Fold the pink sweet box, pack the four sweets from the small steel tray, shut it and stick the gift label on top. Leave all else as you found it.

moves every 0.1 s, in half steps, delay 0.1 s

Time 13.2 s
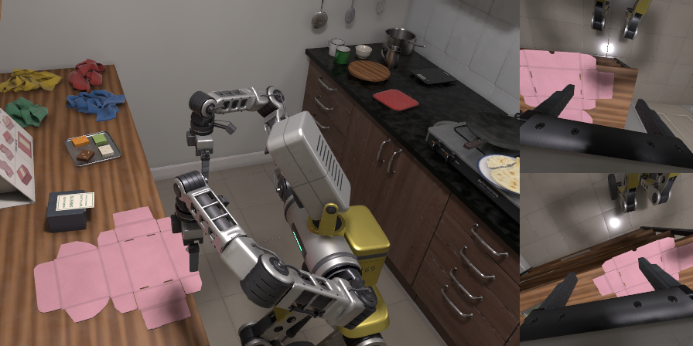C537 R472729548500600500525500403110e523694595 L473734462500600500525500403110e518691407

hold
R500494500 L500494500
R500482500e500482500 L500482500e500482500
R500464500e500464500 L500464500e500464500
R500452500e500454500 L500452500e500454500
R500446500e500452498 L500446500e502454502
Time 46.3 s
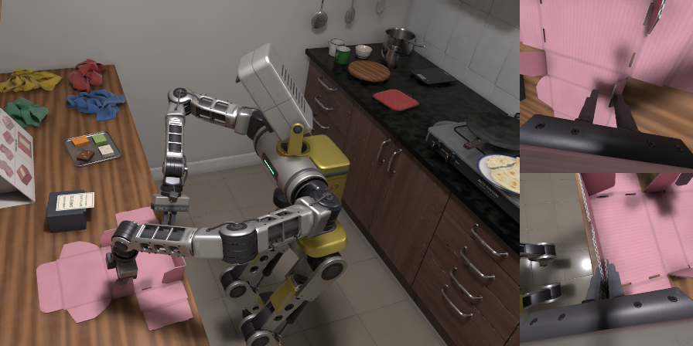C537 R447782523496586449410474464009e447713620 L422776477482597516539522410030e499707451

L485548534
L490552524
L496536514
L500508502500500502503
L504476490
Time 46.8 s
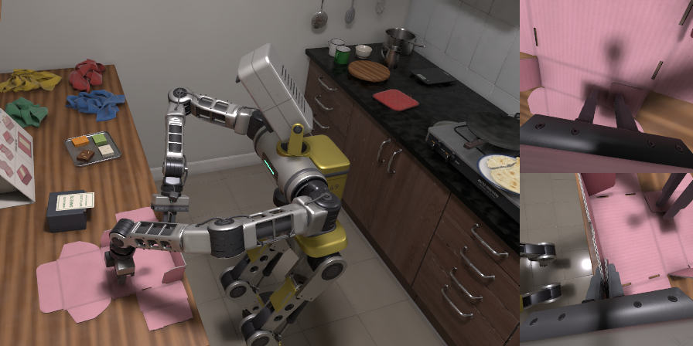C537 R448782523496586449410474464009e447713620 L419786483482597515539521410030e496712456

L510454474500500500507
R500500500502500500500 L517448460500500496500
L521464452498500490486
L523492456493502474500
R500502500 L525512464487504460500
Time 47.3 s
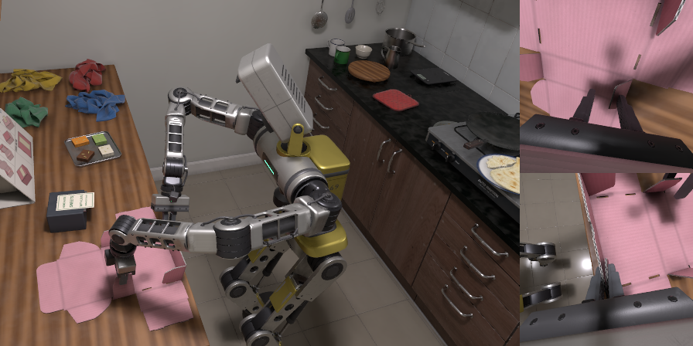C537 R448782523496586449411474464009e447713620 L423776474487598513540518410026e498708453

R500502500 L523522472485504454500
L516514484491502470500
L506504496496502490475
hold
L500502504500500500500
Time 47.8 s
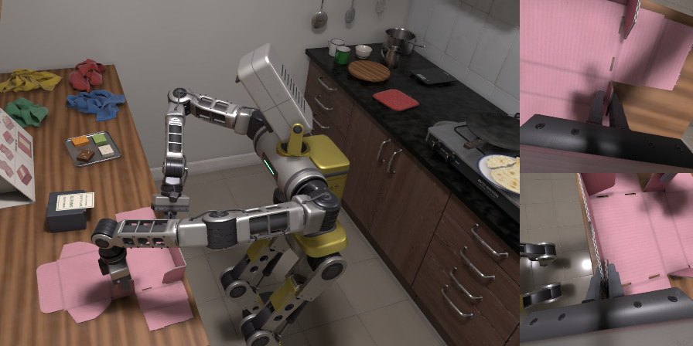C537 R448782523496586449410474464009e447713620 L427779469512599505540500408003e492713463

hold
R498498504502498500540
R481482536506498500540
R465460569510496500529
R465436573514488504500e529462557
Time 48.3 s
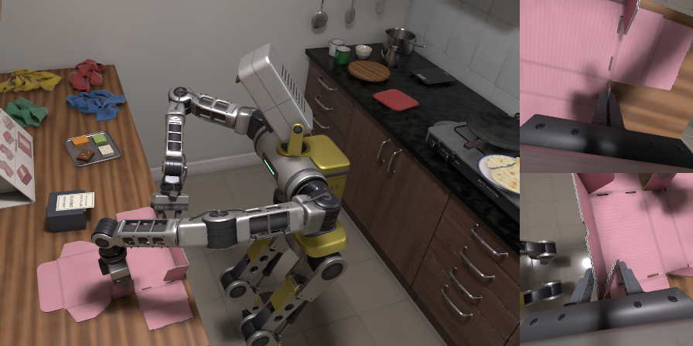C537 R446781526496587451411475463049e448712623 L427779469513599505540500408002e491713463

R471426555518480508504e521458532 L500500500500500502500
R470442525518468510500e504470496 L502498500496500512500
R464462499516456510500e489482468 L506496500490500524500
R460474485516448510495e481484448 L510496502485500532500
R454476479520440510500 L514496504485500536500e543442453
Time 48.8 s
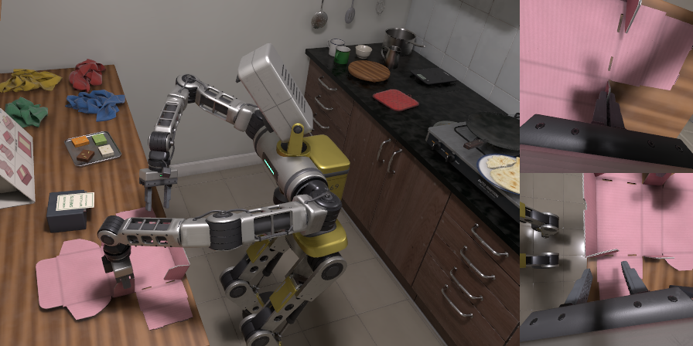C537 R436765537501593464427476436048e450704625 L428779470501600500540500408002e498706454

R449474473520434512495 L516496506483500540500
R447476471520430510500 L516498506483500540500e541456467
R447482471520430508494 L518500506483500540500e537478467
R447492467518430506500 L518502508481502542500e531498467
R447500463516432502494 L518504508481502540500e525512468
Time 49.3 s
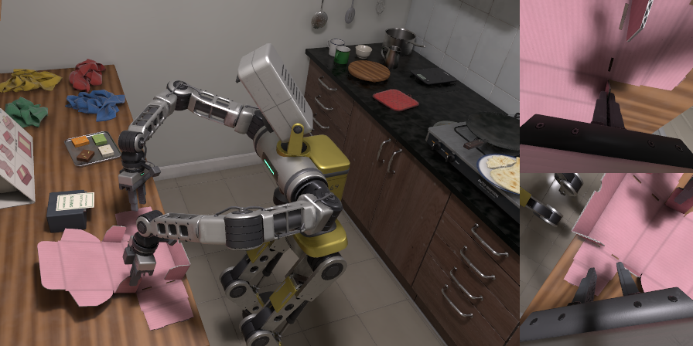C537 R422759530509598485480486403037e445702602 L432778471466593485541500409002e508696445

R453510463516438496500 L514504508485500536500e514514480
R457522463514444492497 L512506506487500532500
R465540469512450492500 L508506504490500524500
R474562478510458494500 L504506502
R488576488508472498500
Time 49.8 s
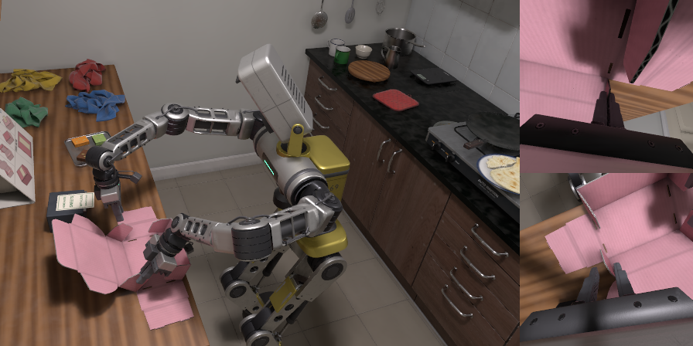C537 R412763521517599502529497404028e447708577 L435778473441577475540500408002e510699442

R502576498504488500500
R504552504
R502524504500500502472
hold
hold
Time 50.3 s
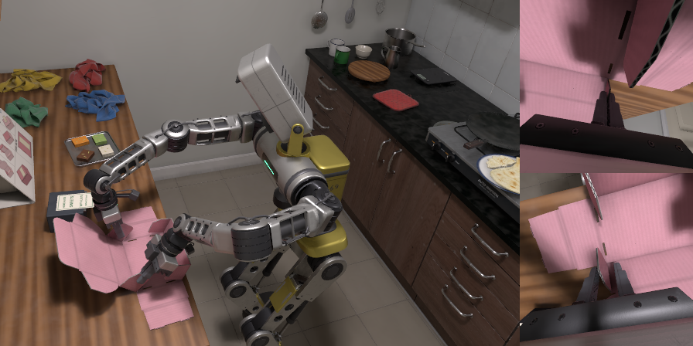C537 R412778520518598508541500409007e448717571 L436778473441576474540500408002e510699442

hold
L500504500500500500520
hold
hold
R500502500496500508500 L510486502
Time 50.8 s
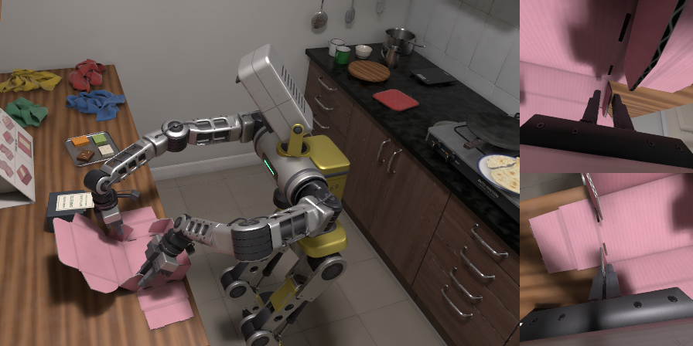C537 R412778520518598508541500409002e448717570 L436778473441576475540500408022e510699442

R504502502492500520500 L526466510
R508500504487502530500 L536450517
R512502506483500536500 L542440519506488498512
R514504506481500542500 L548430521518470498500
R516506508479500546500 L548438521530448499526
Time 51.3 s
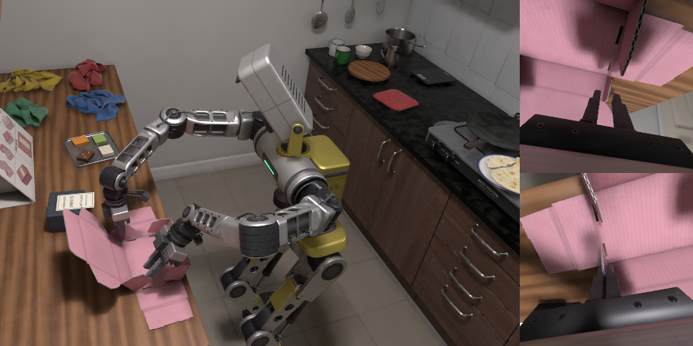C537 R414778521495600498540501408002e444710589 L444767477443578474545503411034e516691440

R518508506479500546500 L542462519540430497500e502480510
R518510506481498546500 L534482517544420495519e494490510
R518512506481498546500 L530490515546416497500e494500504
R514510504483500536500 L530494515548416497519e500508496
R508504500 L530494515548418497500e508508490
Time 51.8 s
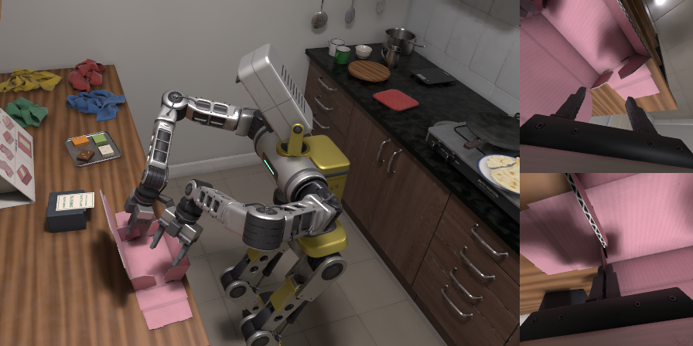C537 R418781523455587480541500409002e444706601 L454759482463589473590527465086e516689441

R502502498498500504500 L530494515546418497519
L530494515546418497500
L524496512536436497500
L512498506518468498500
hold
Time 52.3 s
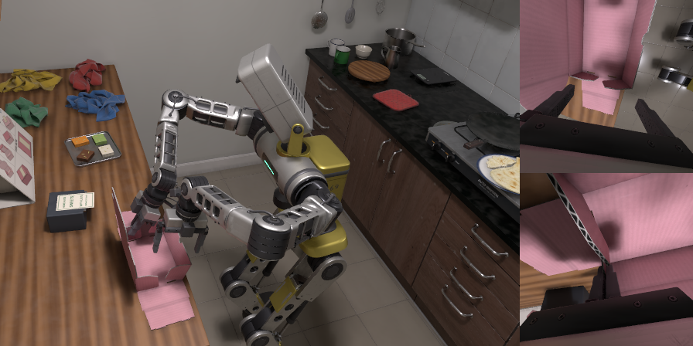C537 R419781523452585479540500409002e444706601 L461757485478597490589524538110e520692437

L498500500
hold
L500520500500500500500e494500498
L502552502e486514498
R498504500 L504578504500498500500e480528500
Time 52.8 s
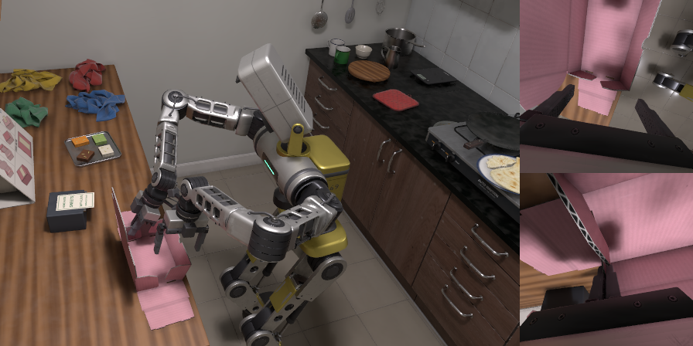C537 R419781523452585479540500408002e444705601 L461760485478597490589524539110e518693437

R498508500 L506586504
R500510500 L494562500
L476526490
L464502483502500496500
L464500485506500486500
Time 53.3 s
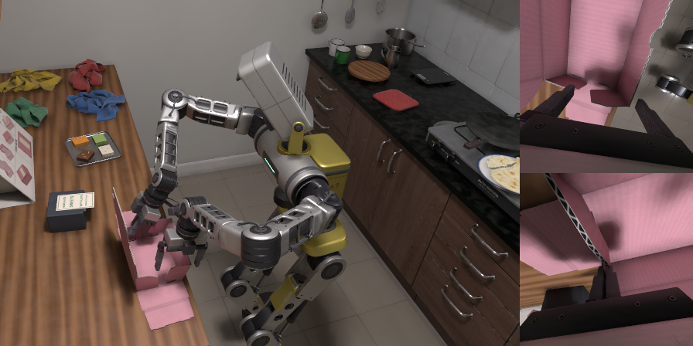C537 R419781523451584478540500408002e444706601 L459774485478597490589524540110e514699438

L474504490510500480500
L486508494510500476500
L494510498508500482500
L498506500504500492500
L498508500502500496493
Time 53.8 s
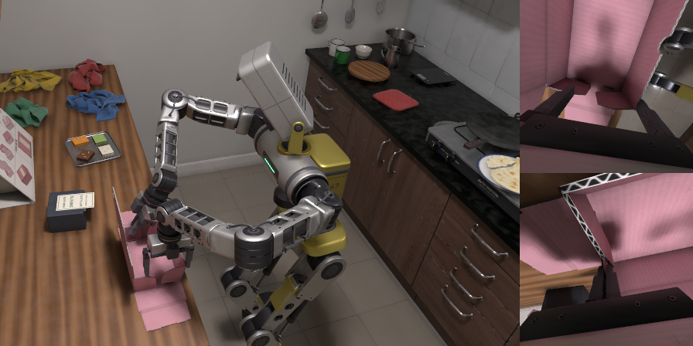C537 R419781523451584478540500408002e444706601 L454775483494600497591507541110e511702439

L494508498
L494508496500500498493
L492508496
L494508496
hold
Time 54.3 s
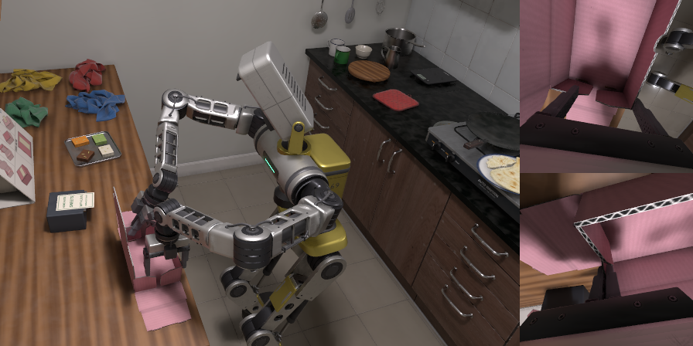C537 R419781523450584478540500408002e444706601 L453775482494600497591507541095e510702440

hold
hold
L498508498
L494508496502500496493
hold
hold
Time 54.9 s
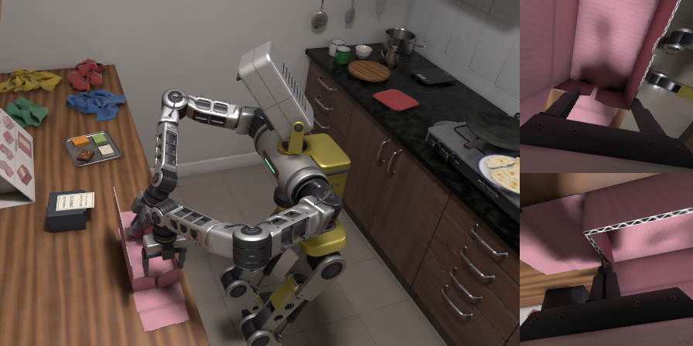C537 R419781523450584478540500408002e444706601 L452775482494600498591506541089e510702440

hold
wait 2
R500506498502500496532
R502506498502500496533 L502506500
R510510498502502494500
R522516502502502492500
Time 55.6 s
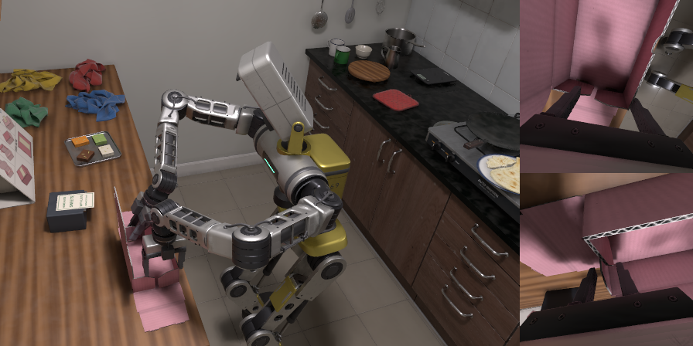C537 R419782523452585479540500408035e444706600 L452775482495600498591506541088e510702440

R526522506504504492500
R524522508504504492487
R514514508502502494500
R502504508
hold
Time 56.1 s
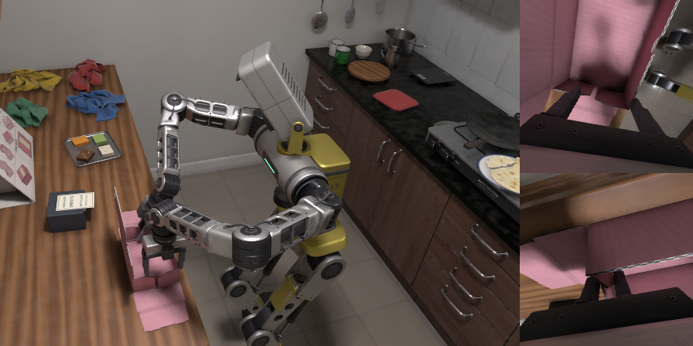C537 R424786525456588482538500407022e444708600 L452775482495600498591506541089e510702440

hold
hold
R498500500500500500490
hold
hold
R500502498
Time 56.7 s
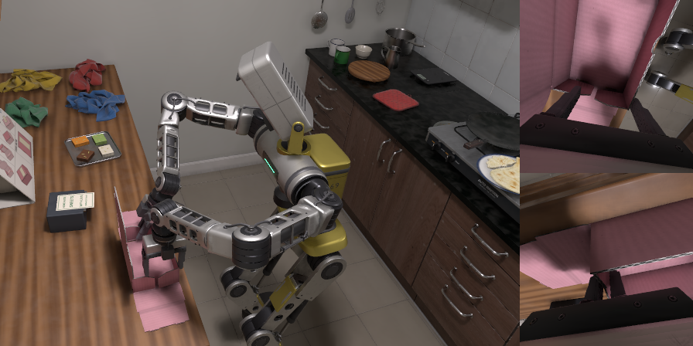C537 R424786525457588482538500407012e444708600 L452775482495600498591506541089e510702440

R500502498500500500488
hold
hold
hold
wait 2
L502482494500504500511
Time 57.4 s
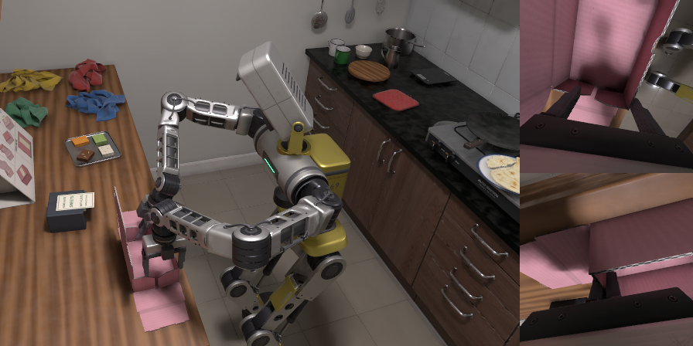C537 R424786525456588482538500407003e444708600 L452775482495600498591506541088e510702440

L504442488500512504500
L505424470500532512476e542466475
L505446446498558520500
L501472430495576526460
L501486424495582528475
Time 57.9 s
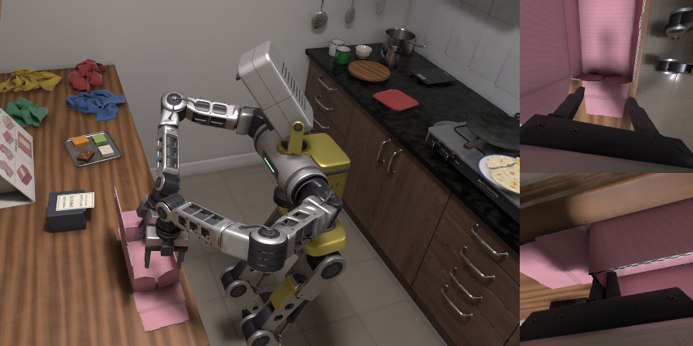C537 R424786525456588482538500407003e444708600 L453762471481598501598519503055e523699432

L501488424495582528471
L501490426495582528500
L499490428493582528475
L499490428493580528500
L501490442496564522500e538518489
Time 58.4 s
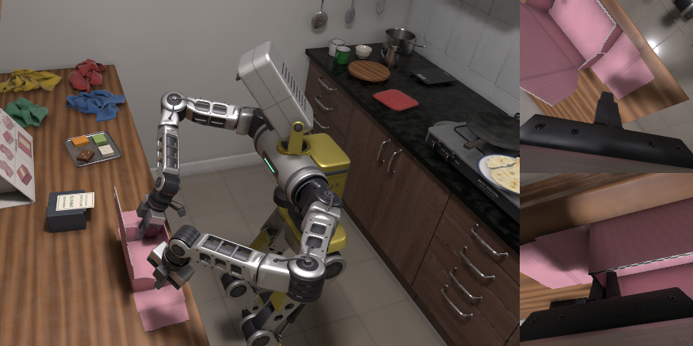C537 R424786525456588482538500407003e444708600 L453759452462591518566540437000e543708422

L501496470498534512500e516504496
L498498492
hold
hold
R500500502492500496500 L507530470514494500500
R498500502482500492500 L513560440528490499500
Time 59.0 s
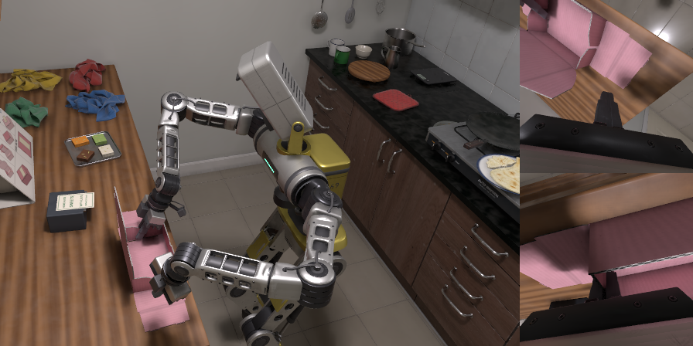C537 R424786525457588482538499407003e444708601 L453758447461589524554544428000e547710421

R498500502478500492500 L515580434530490499500
R500500502478500492500 L509584452524492500500
R500500502486500494500 L504586476
L500578496504498500500
L492546518
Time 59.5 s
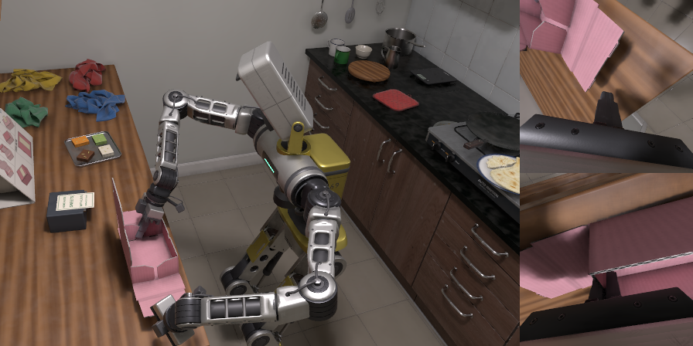C537 R424786525462587468537483409003e444710609 L456778435459583539559556442000e549719421

L487514532
L485496542
R500500500500500500500 L485490540498502502519e486488502
R500500500504500502500 L487470532494512506500
R500500500510500504500 L490448524488524512532
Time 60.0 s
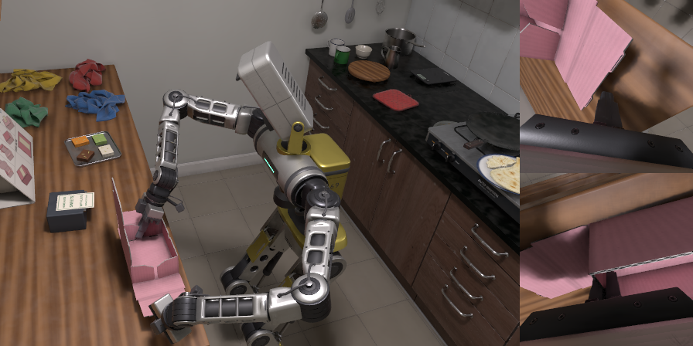C537 R423786526462587470537484408003e444710609 L452782443458582538558556441018e545719421

R504500494512500504500 L489446528482532514500
R504500494512498504500 L489456530480534512524
R502500496514500506500 L485464538480526508500
R502500496514500506500 L481468546484518504514
R500500498 L479474556490510502500
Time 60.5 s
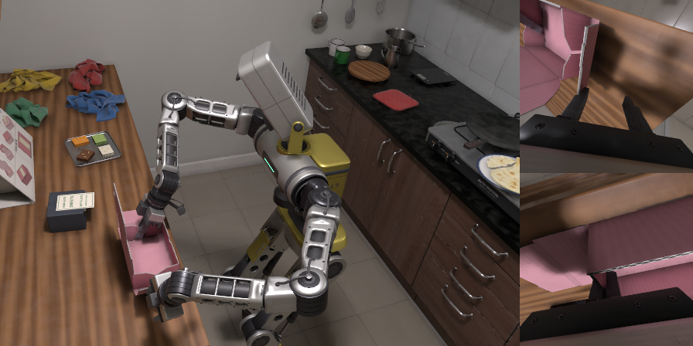C537 R424786525457588480537497407003e444708601 L449770451460585535535550421074e541714422

L477482562494504500503
L475492566498500500500e462484513
L475502564e460486515
L481512552504498504500
L485520542504498508482
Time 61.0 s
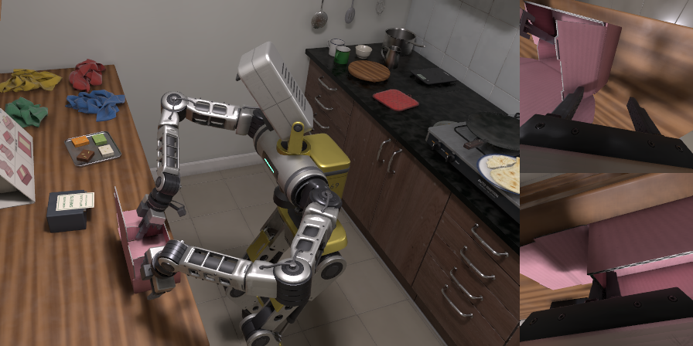C537 R424786525456588482538500407003e444708601 L443767467460586533533547418078e532711425

L487522538504496510500
L487524536500494510486
L487520532490494510500
L489516528478494508500
L494512522472494505497
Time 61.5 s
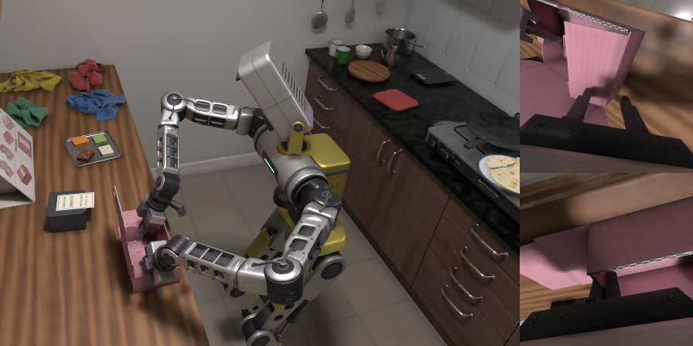C537 R424786525456588482537500407003e444708601 L439772476451582528533547418053e527711427

L498514512468494503495
L500514506464496501500
L500514502464496499496
L500516500464496499500e457480531
L502522498464498499493
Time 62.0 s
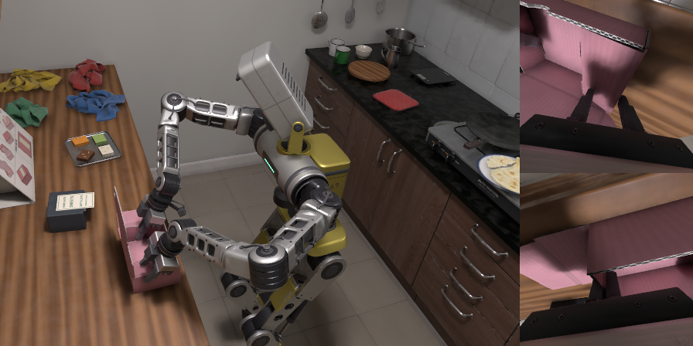C537 R424786525456588482537500407003e444708600 L439775479448586500536521409044e517706434

L502528496468498499500
L502538496476500498497
L502548496488500494500
L502550496498500490500
L504534490502500490500
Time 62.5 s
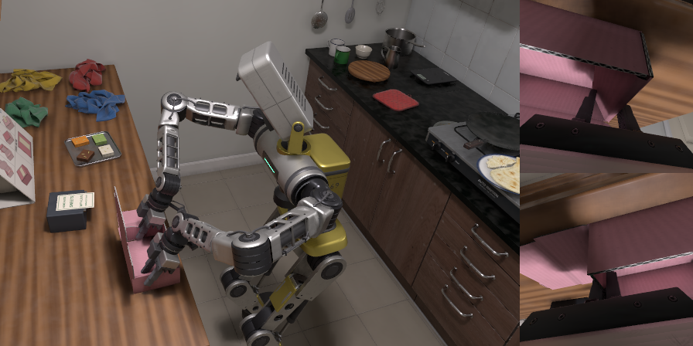C537 R424786525456588482537500407003e444708600 L439783478450584480537500407035e510708439

L506514484502500494485
L506504484
L506502486500500498490
L504504490496500496490
L502504494496500498490
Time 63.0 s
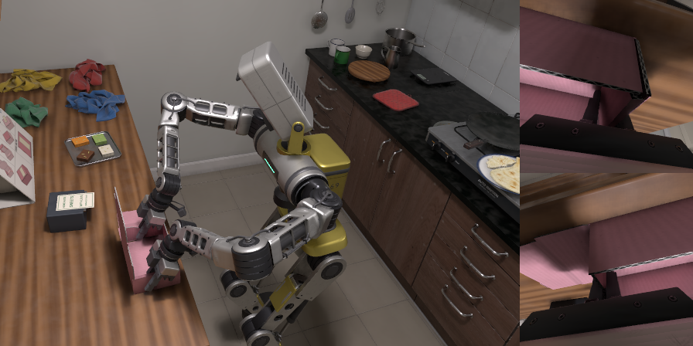C537 R424786525456588482537500407003e444708600 L440786475453586483537502407018e512709438

L502504496498500498491
L500504498500500498493
L500504500500500498495
L500504500500500500495
hold
hold
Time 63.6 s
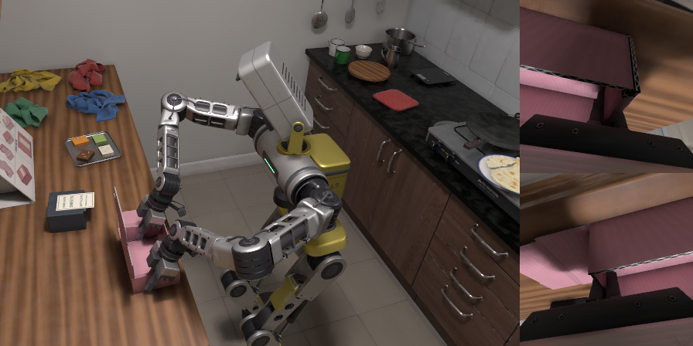C537 R424786525456588482537500407003e444708600 L440786475453586481537500407009e511708438

hold
L500506500498500506509
L500508500496500514500
L496516500494500516500
L496524498496500510500
hold
L498520498498500502510
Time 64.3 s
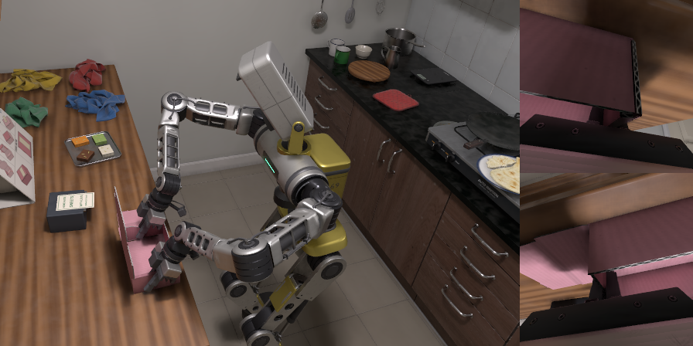C537 R424786525456588483537500407003e444708600 L440787475446582479538500407010e511710437

L498520498498500504504
L498518498498500504497
hold
hold
L500520496498500502497
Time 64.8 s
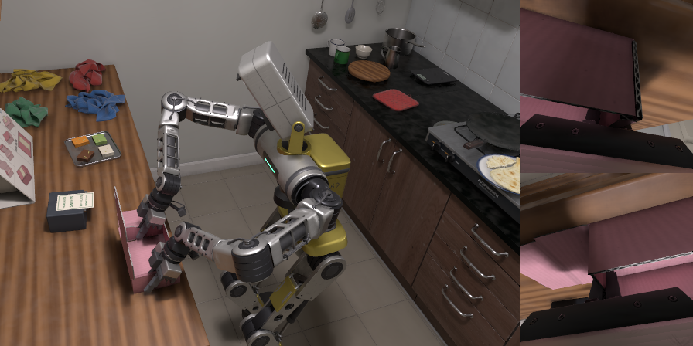C537 R424786525456588482537500407003e444708600 L440787475446582479537500407017e511710437

hold
hold
L498518496
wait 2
L502506498
L504496500
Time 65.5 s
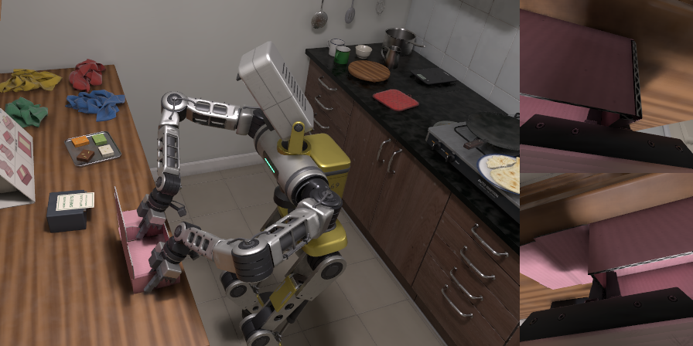C537 R424786525456588482537500407003e444708600 L440787475447582479537500407014e512710437

L504494502
R500500500500500500523 L502496502498500506486
hold
hold
hold
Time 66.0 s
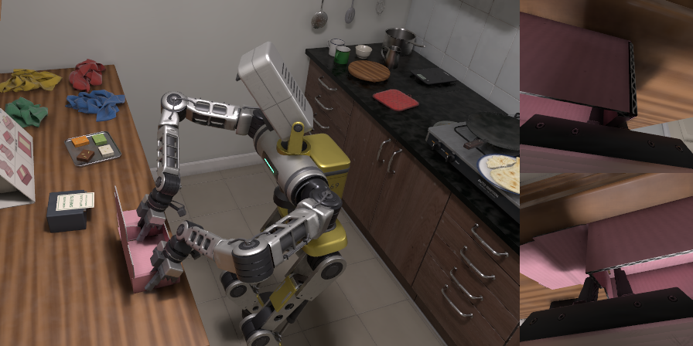C537 R424786525456588482538500407026e444708600 L440786475446581478537500407009e512710437

R502498502
R514476506
R524450508
R530436511
R526438516498502496492e512456524
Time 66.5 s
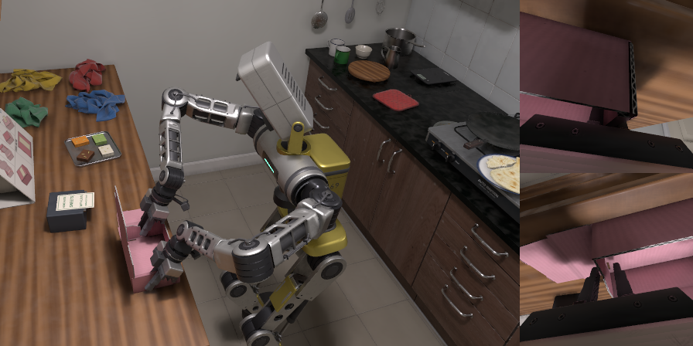C537 R428777526456588482538500407026e445703603 L440786475445581478537500407009e512710437

R493446540488508484500e517472570
R459452565477514472491e524500614
R440456579471516463500 L498500500
R438456579469516463491
R439456577469516463500 L500500500500500500500
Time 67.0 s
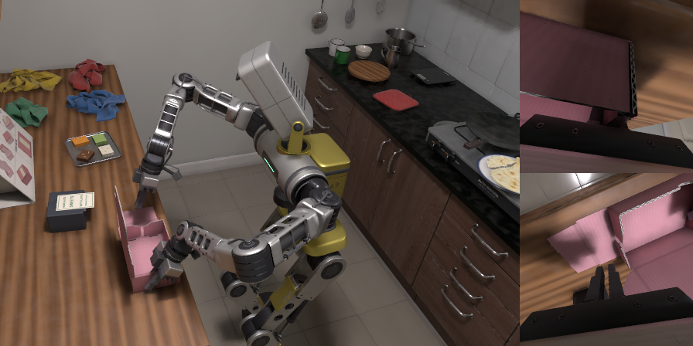C537 R419764542476591468524473407000e452702629 L440786475445581478537500407009e512710437

R443458571471514465500
R465474545480508478500
hold
R500500500
hold
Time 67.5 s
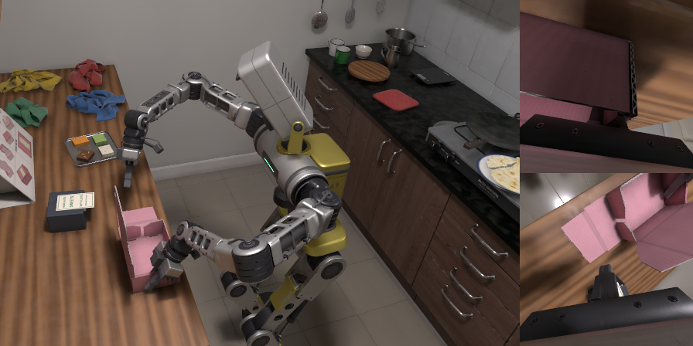C537 R411758552489589455512457411000e456706638 L440786475446581478537500407009e512710437

R498506504500502500500
R483530528490506490500 L500500498508500504500
R467558551480510482500 L500500496518500508500
R465578555478510480500 L500500498522500508500
R473586541482508486500 L502500498520500508500
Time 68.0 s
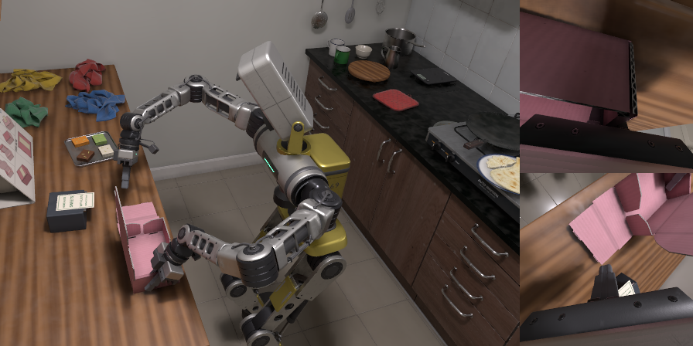C537 R406768561495584447502447415000e458713642 L440786475442580486537511408009e516712434

R486584522490506492500 L500500498514500506500
R498576504e490520490
R506546480
R513514466
R517498460
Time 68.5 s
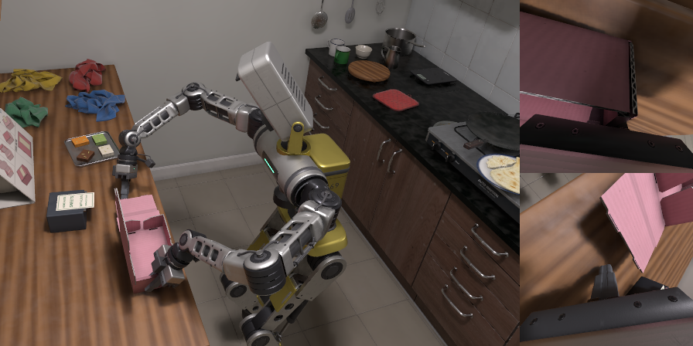C537 R405783561497582443497443418000e457718641 L440786474440580491537517409009e519713432

R517490462500498502519
R513468468500486508500 L500500502494500498500
R508448474502474518538 L500500502488500496500
R508446476506468522500 L500500502484500494500
R510454474508468522524 L500500502484500494500
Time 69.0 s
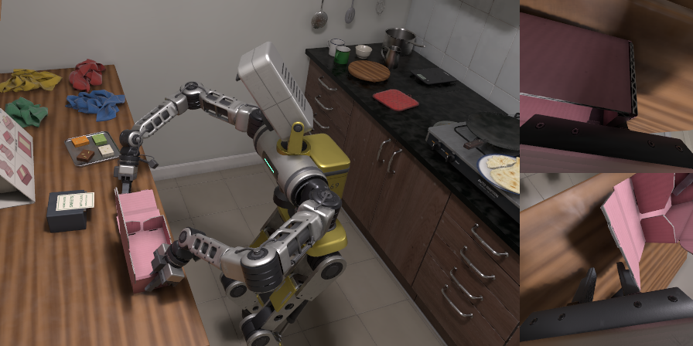C537 R409775552497583444517445418038e455715638 L440786475442581486537510408009e516712434

R515462466508476518500 L498500500484500494500
R519468456508484514513 L498500502486500494500
R521476446506492508500 L500500500490500496500
R523484438504498502503e481478460
R525492434e481482458 Le494492506
